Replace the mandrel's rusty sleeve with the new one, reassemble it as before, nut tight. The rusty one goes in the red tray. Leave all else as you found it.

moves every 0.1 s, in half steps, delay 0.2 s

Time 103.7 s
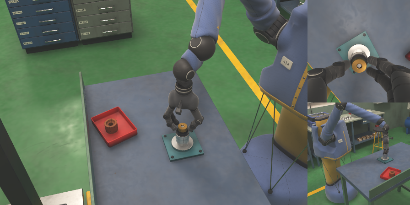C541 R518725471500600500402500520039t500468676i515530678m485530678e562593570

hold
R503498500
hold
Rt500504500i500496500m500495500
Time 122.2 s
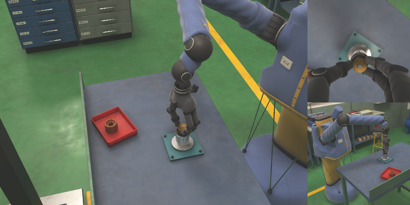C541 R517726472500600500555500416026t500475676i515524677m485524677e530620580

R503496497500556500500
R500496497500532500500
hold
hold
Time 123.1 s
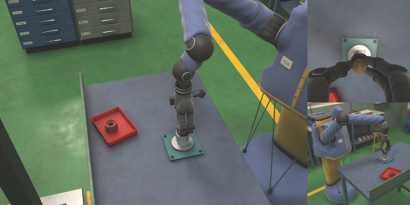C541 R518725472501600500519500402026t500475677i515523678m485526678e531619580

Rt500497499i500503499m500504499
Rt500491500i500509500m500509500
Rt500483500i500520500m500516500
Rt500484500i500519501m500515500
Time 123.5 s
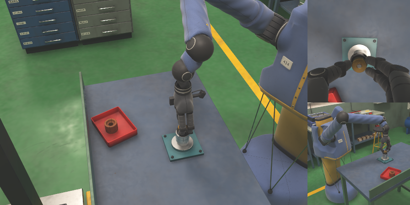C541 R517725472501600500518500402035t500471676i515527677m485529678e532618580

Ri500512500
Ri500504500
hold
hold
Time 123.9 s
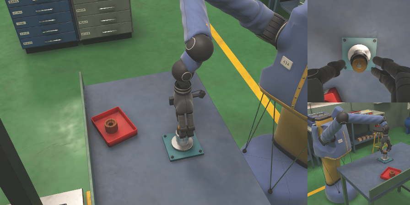C541 R517725472501600500518500402068t500454677i515545678m485545678e532618580

hold
Re507494495
hold
R504494498
R503480500
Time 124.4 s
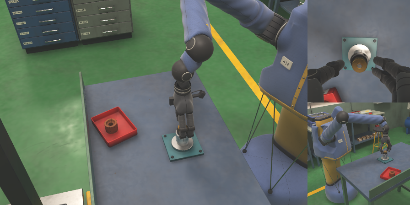C541 R518725472501600500518500402069t500453676i515545678m485545678e533617579

R503462500
R507446504495500506500
R515442511486500512500e508472551
R518448519481500518500
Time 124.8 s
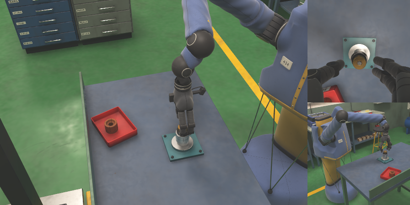C541 R518719472499600498518499402069t500453676i515545678m485545678e535614582

R521458522475500521500
R522466520474500522500e481504591
R522468523474500522500e481510586
R524468522474500522500e489504583
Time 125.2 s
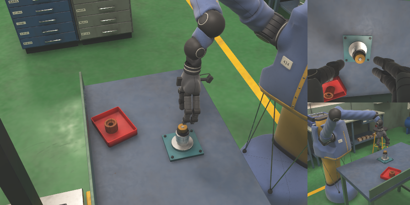C541 R521709476484597481519484403069t500453676i515545678m485545678e534610600

R524468522474500522500e496500578
R524470522474500522500e499502572
R522470520475500521500e498504567
R518476516481498515500e499504551
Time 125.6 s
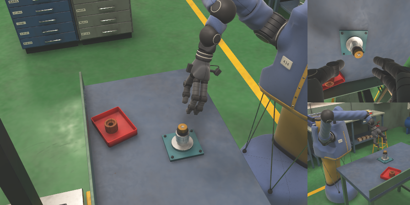C541 R525702480468587463523469408069t500453676i515545678m485545678e533609617

R513482509485498511500
R510492504492500506500
hold
R503498500
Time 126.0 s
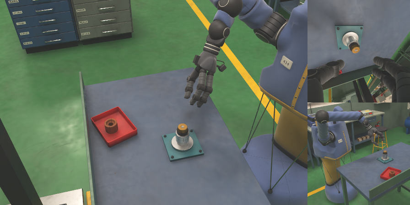C541 R528699483461579453526460412069t500453676i515545678m485545678e534609625

hold
hold
hold
hold
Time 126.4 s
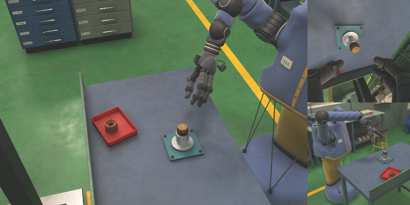C541 R528699483461579453526460412069t500453676i515545678m485545678e534609625

hold
hold
hold
hold
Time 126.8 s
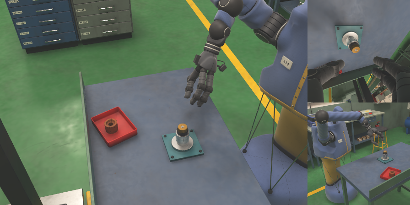C541 R528699483461579453526460412069t500453676i515545678m485545678e534609625

hold
hold
hold
hold
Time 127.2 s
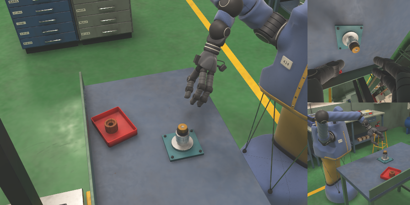C541 R528699483461579453526460412069t500453676i515545678m485545678e534609625

done
